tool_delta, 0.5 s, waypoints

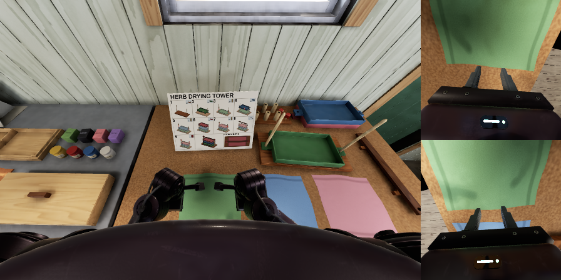R 113 604 135, 0 100 0, 0 0 100, 45. L -120 604 133, 0 100 0, 0 0 -100, 45. Base. Head 0 54. Camera 663, 0 81 58, 100 0 0

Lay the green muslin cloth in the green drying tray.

R495498539500500500500 L504502539 B500500500
